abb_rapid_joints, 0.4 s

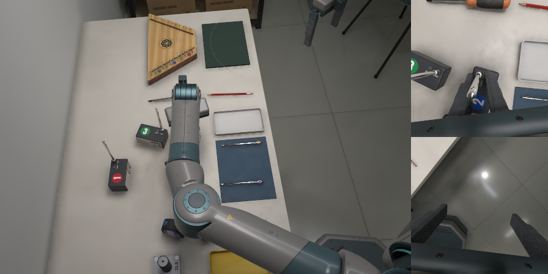R joints 98 38 -83 70 -88 103 -148, 721 -334 213, 0 0 -100, 0 -100 0, 128. L joints 92 29 -97 69 90 -72 -162, 800 207 72, 22 -9 -97, -38 -92 0, 23. Torso joints 628. Camera 228 550 1126, 41 -30 -86, -64 -77 -4
T_ROB_R: MoveAbsJ [97.8,38.5,-82.9,70.2,-88.3,103.3,-147.7], vmax, fine, tool0;
T_ROB_R: g_MoveTo 128.0;
T_ROB_L: MoveAbsJ [92.2,29.1,-97.2,68.9,89.8,-71.8,-162.0], vmax, fine, tool0;
T_ROB_L: g_MoveTo 22.6;
Set_torso [627.9];

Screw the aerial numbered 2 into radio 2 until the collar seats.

T_ROB_R: MoveAbsJ [97.9,38.5,-82.8,70.3,-88.3,103.3,-147.6], vmax, fine, tool0;
T_ROB_L: MoveAbsJ [92.6,28.3,-98.0,69.4,88.1,-72.3,-151.6], vmax, fine, tool0;
